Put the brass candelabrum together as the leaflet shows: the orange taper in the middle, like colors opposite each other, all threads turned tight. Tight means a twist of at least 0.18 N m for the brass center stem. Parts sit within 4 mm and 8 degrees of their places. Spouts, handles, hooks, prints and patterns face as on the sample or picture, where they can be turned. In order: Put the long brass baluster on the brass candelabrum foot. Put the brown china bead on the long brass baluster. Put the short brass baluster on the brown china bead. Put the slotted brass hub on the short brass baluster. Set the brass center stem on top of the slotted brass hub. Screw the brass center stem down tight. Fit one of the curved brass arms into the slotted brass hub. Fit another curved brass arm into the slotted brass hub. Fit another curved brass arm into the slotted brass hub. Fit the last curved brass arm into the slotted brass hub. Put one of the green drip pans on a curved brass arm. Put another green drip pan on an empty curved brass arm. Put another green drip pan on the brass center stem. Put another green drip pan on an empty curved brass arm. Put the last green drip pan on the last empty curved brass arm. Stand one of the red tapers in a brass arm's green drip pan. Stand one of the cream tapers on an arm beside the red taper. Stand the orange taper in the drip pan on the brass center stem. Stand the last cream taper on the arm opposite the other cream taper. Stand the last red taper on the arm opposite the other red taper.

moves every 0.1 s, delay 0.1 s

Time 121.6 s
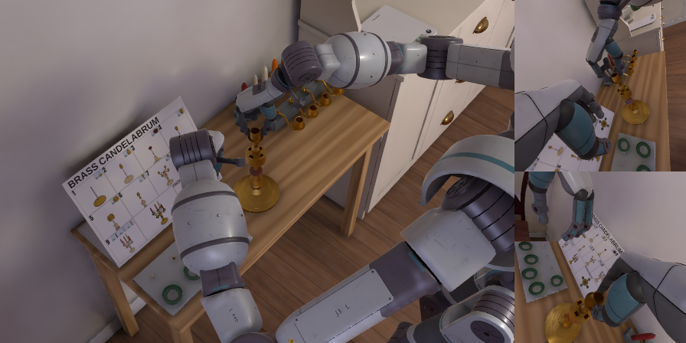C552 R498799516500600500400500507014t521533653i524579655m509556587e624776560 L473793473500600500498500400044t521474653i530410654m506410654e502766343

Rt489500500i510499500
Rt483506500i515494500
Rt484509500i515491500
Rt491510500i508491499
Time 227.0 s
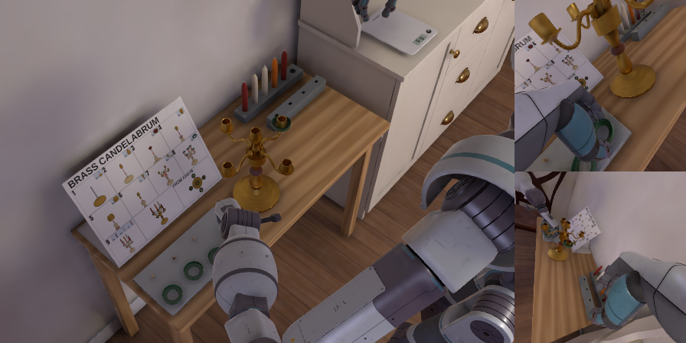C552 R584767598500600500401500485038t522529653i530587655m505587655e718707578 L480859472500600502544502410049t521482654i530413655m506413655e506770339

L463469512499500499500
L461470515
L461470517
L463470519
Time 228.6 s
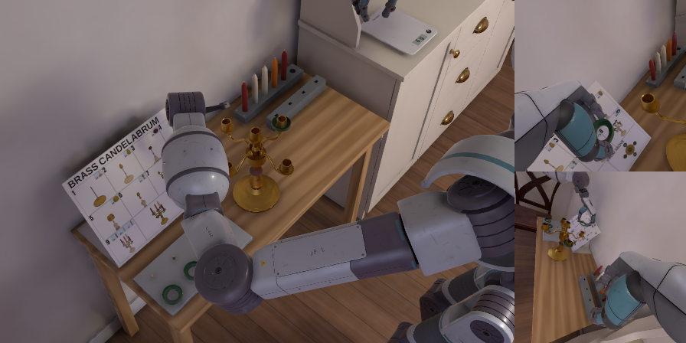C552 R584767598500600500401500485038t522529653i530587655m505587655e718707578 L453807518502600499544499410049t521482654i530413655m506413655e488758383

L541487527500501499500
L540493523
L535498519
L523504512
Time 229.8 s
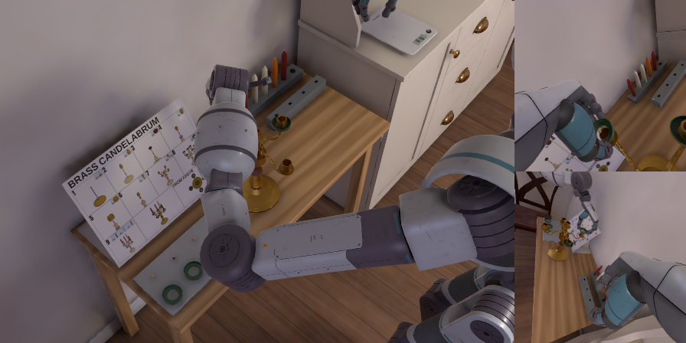C552 R584767598500600500401500485038t522529653i530587655m505587655e718707578 L476804533502600499544498410049t521482654i530413655m506413655e490762396

L499506500501499499500
L500506500
L501506499
L500505500
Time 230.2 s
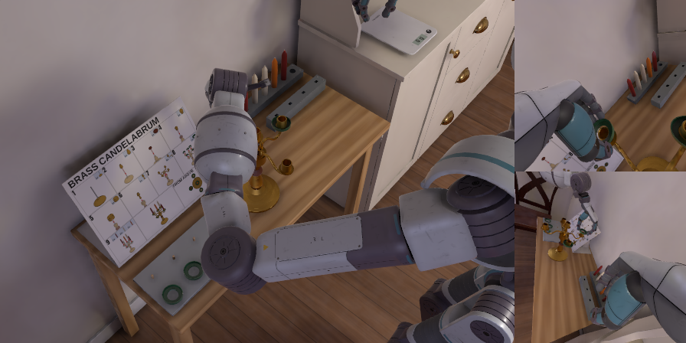C552 R584767598500600500401500485038t522529653i530587655m505587655e718707578 L476806533504600501545499410049t521482654i530413655m506413655e490763395

L500505500
L500505500
L500505500
L500505500
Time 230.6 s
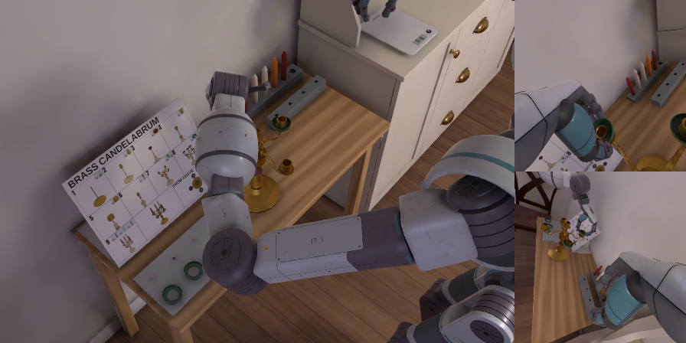C552 R584767598500600500401500485038t522529653i530587655m505587655e718707578 L476808533504600500544499410049t521482654i530413655m506413655e491764395

L500505500e499499498
L500505500
L500505499
L501506500
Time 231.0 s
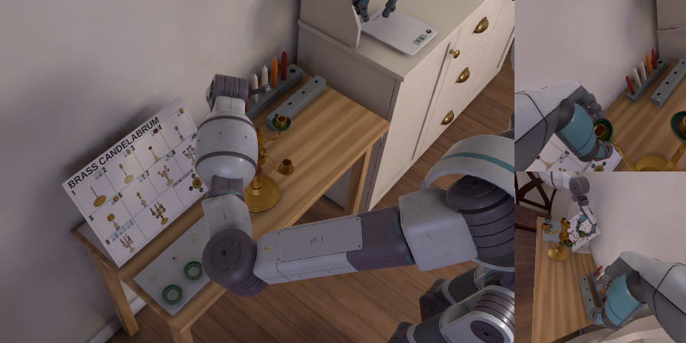C552 R584767598500600500401500485038t522529653i530587655m505587655e718707578 L476811533504600501545499410049t521482654i530413655m506413655e491765394

L500505500
L500504500
hold
hold
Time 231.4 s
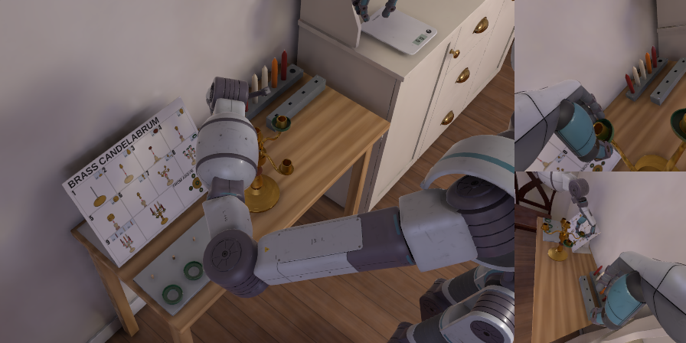C552 R584767598500600500401500485038t522529653i530587655m505587655e718707578 L476813533504600501545499410049t521482654i530413655m506413655e491765394

hold
L500501500t500497500i500502500m500501500
Lt500501500i500501500m500501500
Li500499500m500499500
hold
Lt500501500i500498500m500498500
Li500498500m500498500
Lt500505500i500495500m500495500
Lt500506500i500489500m500489500
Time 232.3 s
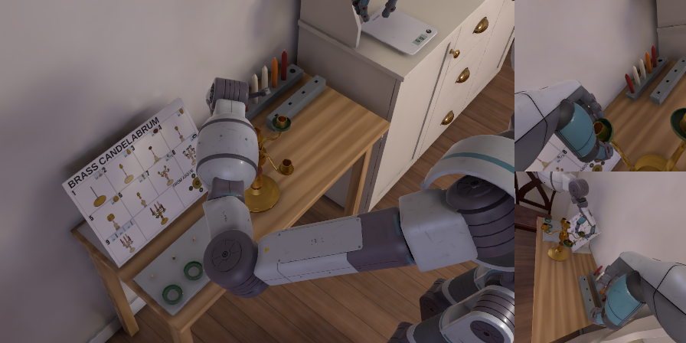C552 R584767598500600500401500485038t522529653i530587655m505587655e718707578 L476813533504600501544499410053t521484654i530411655m506411655e491766394

Lt500503500i500489500
Lt500500499
Lt500497500i500498500
Lt500497500
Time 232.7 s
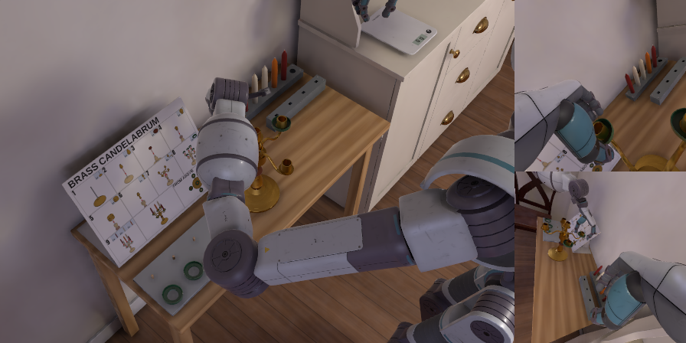C552 R584767598500600500401500485038t522529653i530587655m505587655e718707578 L476813533504600501544499410068t521488653i530400655m506400655e491766394

Lt500497500
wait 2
L500489500t500501500i500498500m500498500
L499477499
L494465494
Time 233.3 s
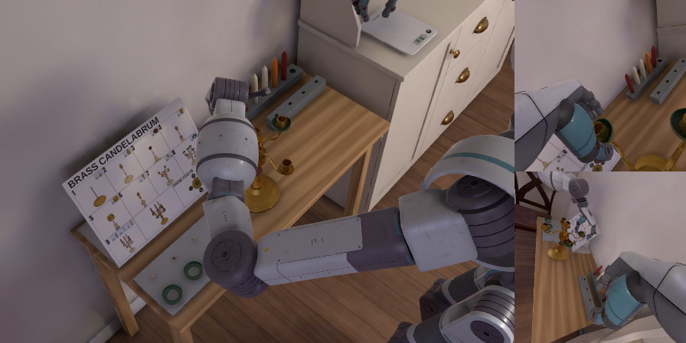C552 R584767598500600500401500485038t522529653i530587655m505587655e718708578 L477812533504600501544499410065t521485653i530400655m506400655e491765394

L490462485500501501500t500501500
L484471472
L480487460e495486462
L480503453e499490454
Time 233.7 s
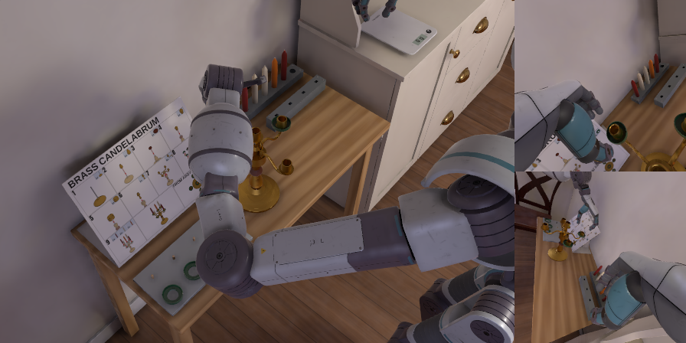C552 R584767598500600500401500485038t522529653i530587655m505587655e718707578 L472797527502600501544500410067t521486653i530398655m506398655e488759388

L483513451500500500500e503494451
L488522451500500501500
L492527453
L495529455
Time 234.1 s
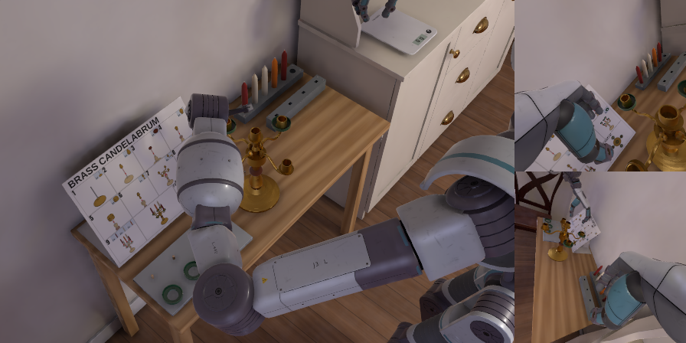C552 R584767598500600500401500485038t522529653i530587655m505587655e718707578 L465802505502600501544500410067t521486653i530398655m506398655e489756367

L498532456500500500500
L501535457
L502536459500500501500
L504537461
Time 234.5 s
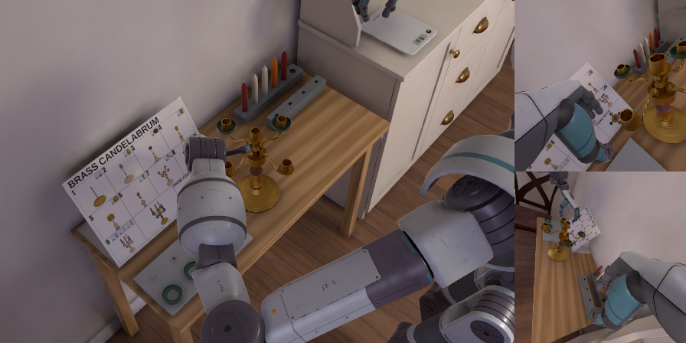C552 R584767598500600500401500485038t522529653i530587655m505587655e718707578 L464816486501600501544501410067t521486653i530398655m506398655e494755349

L507538461e512493469
L509540463e512493472
L510541465500500501500e512496476
L510542470
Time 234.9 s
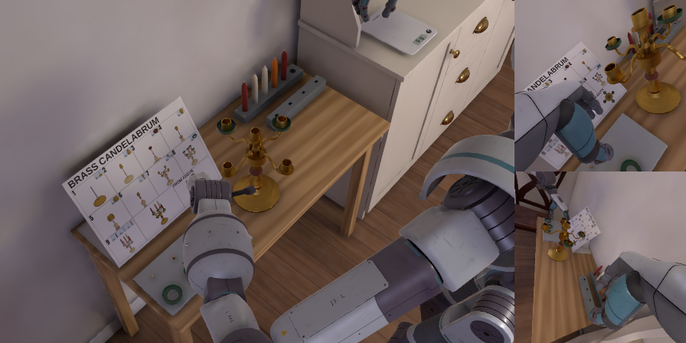C552 R584767598500600500401500485038t522529653i530587655m505587655e718707578 L466832469500600501544501410067t521486653i530398655m506398655e500753335

L510544475
L506536485
L503526493
L500513498
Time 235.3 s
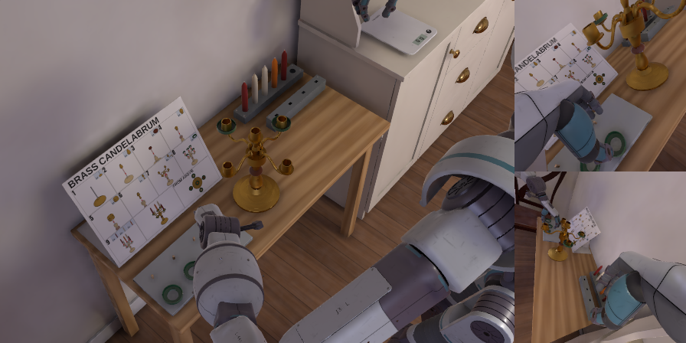C552 R584767598500600500401500485038t522529653i530587655m505587655e718707578 L470850458499600502543502410068t521486653i530398655m506398655e504755329

L500504501
hold
hold
L503505496
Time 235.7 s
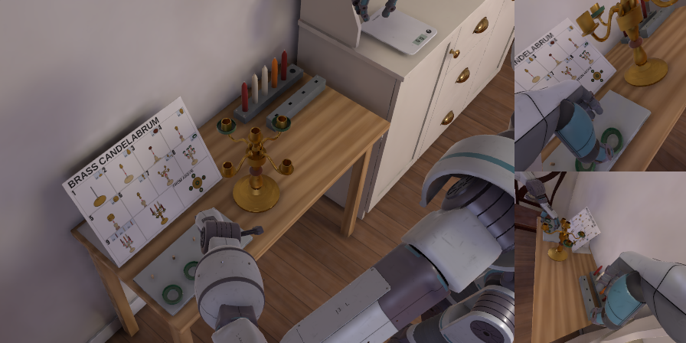C552 R584767598500600500401500485038t522529653i530587655m505587655e718707578 L470853457499600502543502410068t521486653i530398655m506398655e505756329

L505511492
L504515493499499500500
L502517496
L501517499
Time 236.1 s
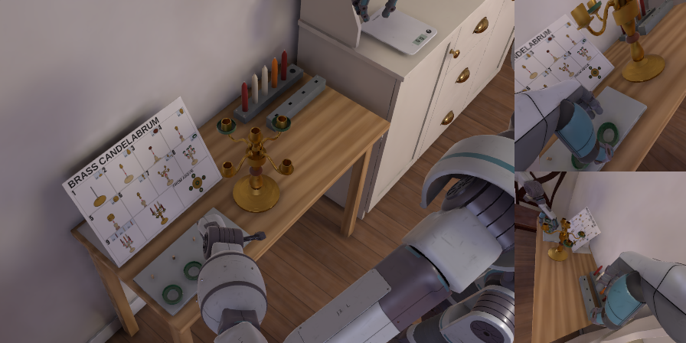C552 R584767598500600500401500485038t522529653i530587655m505587655e718707578 L472858455499600501544501410068t521486653i530398655m506398655e506758328

L501517500
L500512500
L500507500
L500502500
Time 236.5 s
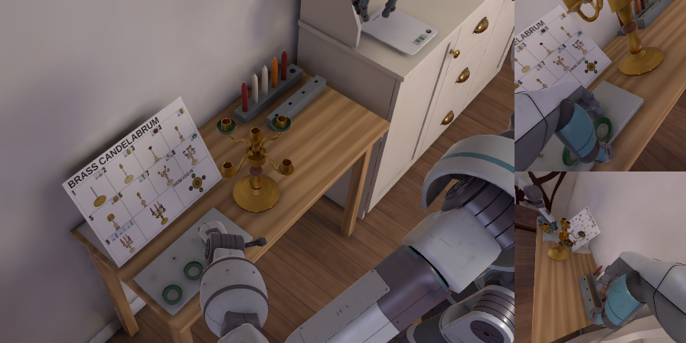C552 R584767598500600500401500485038t522529653i530587655m505587655e718707578 L472864455500600501544501410068t521486653i530398655m506398655e507761330

Lm500499500
hold
L500501500500500500500
Li499500499
Lt500498500i500501499m500502500
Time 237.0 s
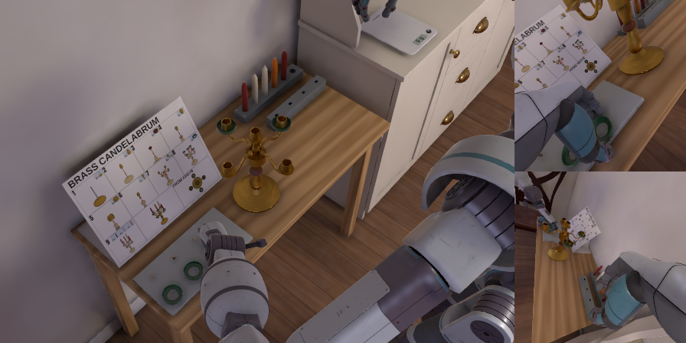C552 R584767598500600500401500485038t522529653i530587655m505587655e718707578 L472865455499600501544501410067t521486653i530398655m506398654e507762330

Lt500495500i500504500m500505500
Lt500495500i500505500
Lt500495500i500505500m500505500
Lt500496500i500505500m500505500
Lt500496500i500505500m500505500
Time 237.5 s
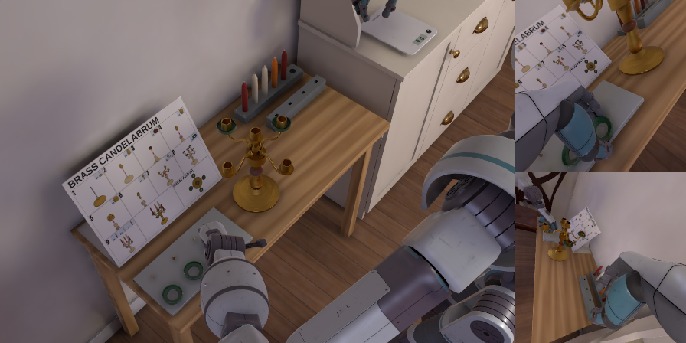C552 R584767598500600500401500485038t522529653i530587655m505587655e718707578 L472865455499600501544501410057t522481653i530404654m506402654e507762330

Lt500497500i500505500m500505500
Lt500496500i500505500m500505500
Lt500501500i500505500m500505500
Lt500499500i500501500m501500500
L500502500t500495499i500502499m500500499
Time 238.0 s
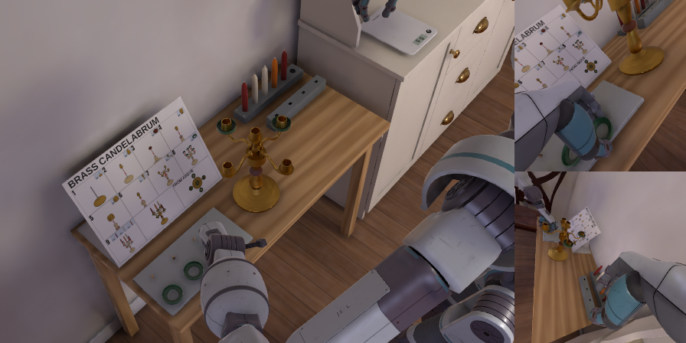C552 R584767598500600500401500485038t522529653i530587655m505587655e718707578 L472865455499600501544501410050t522478653i530408655m506408655e507762330

Lt500492499
Li500503500m500502500
hold
hold
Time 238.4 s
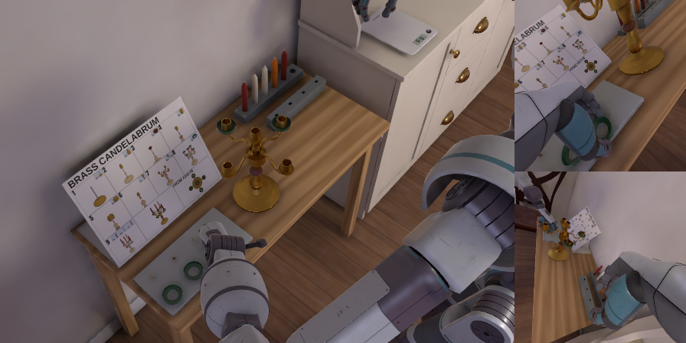C552 R584767598500600500401500485038t522529653i530587655m505587655e718707578 L472865455499600501544501410049t521477653i530408654m506407654e507762330

hold
L500493500
L500484500
L500471502
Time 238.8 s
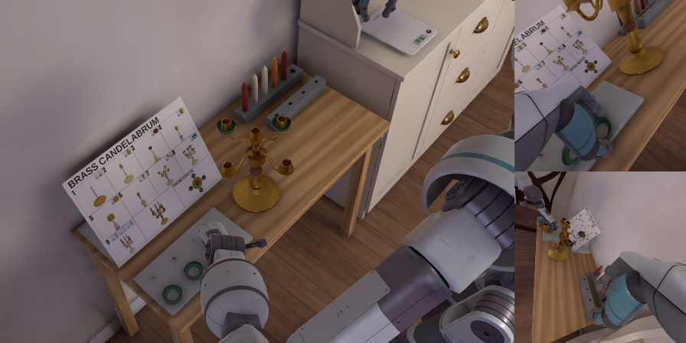C552 R584767598500600500401500485038t522529653i530587655m505587655e718708578 L472864455499600501544501410049t521477653i530408655m506408655e507761330

L501462502
L502454503
L503450505
L503448508
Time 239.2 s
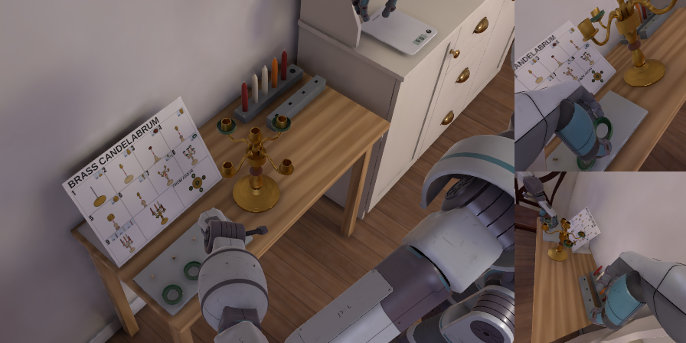C552 R584767598500600500401500485038t522529653i530587655m505587655e718707578 L473848456499600501544501410049t521477653i530408655m506408655e505754326

L504450509
L505450512
L507450515e492487505
L508452518500501500500
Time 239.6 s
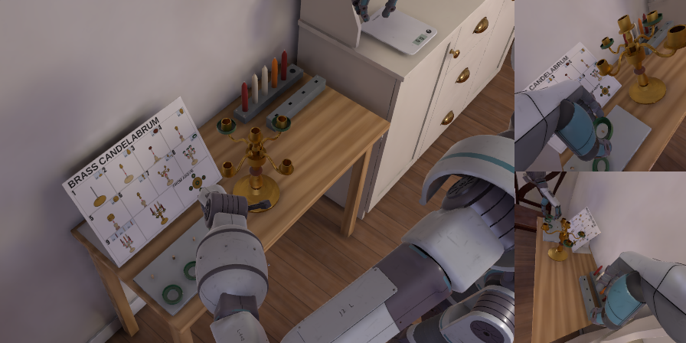C552 R584767598500600500401500485038t522529653i530587655m505587655e718707578 L474826460499600501544502410049t521477653i530408655m506408655e503746325

L509454522
L512457527
L513461531
L516467536
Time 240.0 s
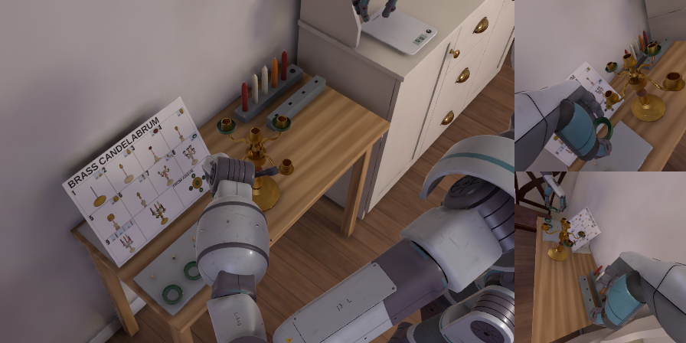C552 R584767598500600500401500485038t522529653i530587655m505587655e718707578 L479805469499600501544502410049t521477653i530408655m506408655e499745330

L517473540
L519480543t501495499e485516547
L520487546e487516550
L521492547
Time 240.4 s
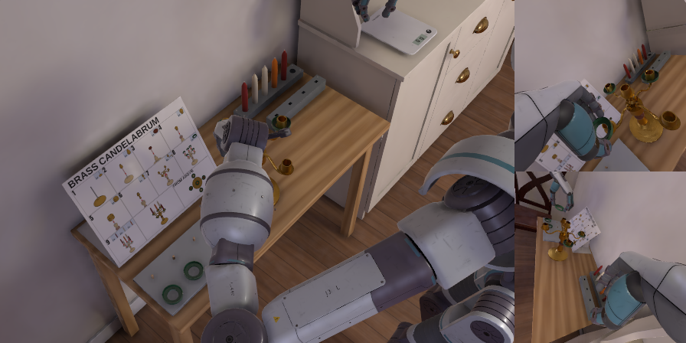C552 R584767598500600500401500485038t522529653i530587655m505587655e718707578 L486793486499600501544502410049t521477653i530408655m506408655e493751348

L521495547500500500500
L519498543
L515499536
L509504522
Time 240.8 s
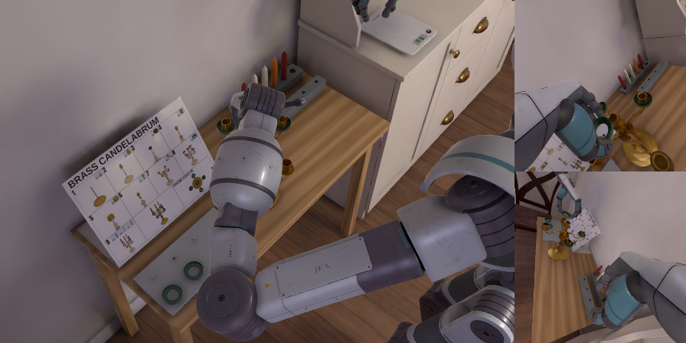C552 R584767598500600500401500485038t522529653i530587655m505587655e718707578 L495790507499600501544501410049t522477653i530408655m506408655e490759371

L505509508
L501507501
hold
hold
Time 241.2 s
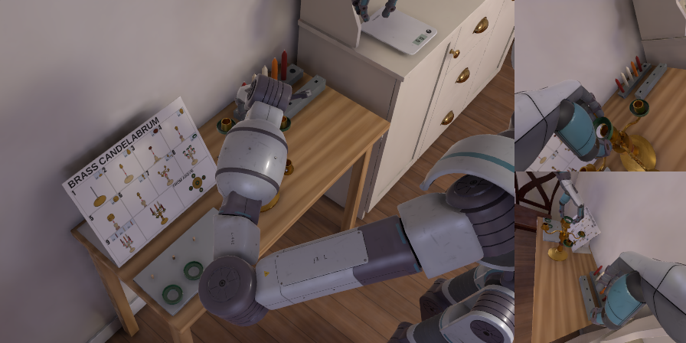C552 R584767598500600500401500485038t522529653i530587655m505587655e718707578 L498793513499600501544501410049t522477653i530408655m506408655e490762377

hold
hold
L501502501501500499500
L501503502502500499500
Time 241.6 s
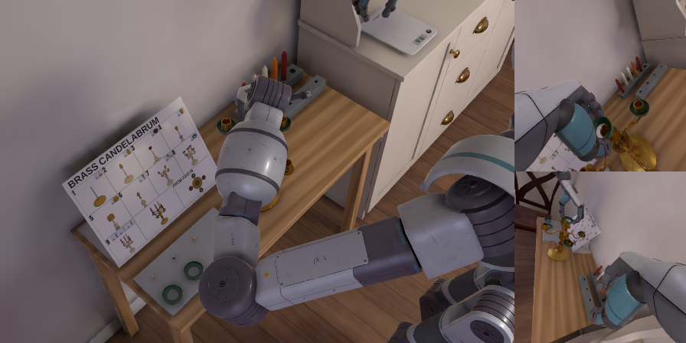C552 R584767598500600500401500485038t522529653i530587655m505587655e718707578 L498793513499600501544501410049t522477653i530408655m506408655e490762377

L501505501502500500500
L501505501
L500505501
L500505501
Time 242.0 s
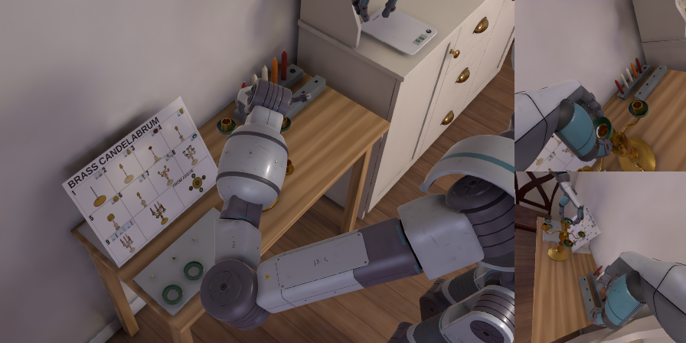C552 R584767598500600500401500485038t522529653i530587655m505587655e718707578 L498794513500600503544503410049t522477653i530408655m506408655e491764376

L500506500
L500506499
L500505499
L500505500
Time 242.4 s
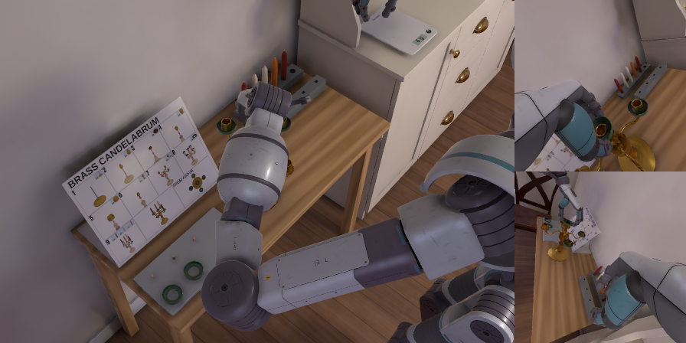C552 R584767598500600500401500485038t522529653i530587655m505587655e718707578 L498797514499600503544503410049t522477653i530408655m506408655e492765376

L500505501
L500505501
L500506500
L500506500
